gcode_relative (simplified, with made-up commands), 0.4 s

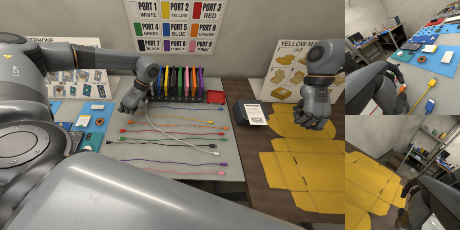R 485 -345 166, 3 -8 -100, -98 -21 -1, 13, tips 17 26 108, 26 67 109, 6 44 75, -13 40 67. L 395 326 63, 2 22 -98, 97 -23 -3, 11, tips 17 -27 108, 26 -65 109, 6 -44 75, -13 -40 66. Base. Head 18 58. Camera 116 22 572, 51 17 -84, 31 -95 0

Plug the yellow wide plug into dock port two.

T1 G91 G1 X0.0 Y0.0 Z0.0 A0.0 B0.0 C0.0 S13.0
T2 G91 G1 X2.5 Y36.4 Z-1.9 A0.1 B0.0 C21.1 S11.4
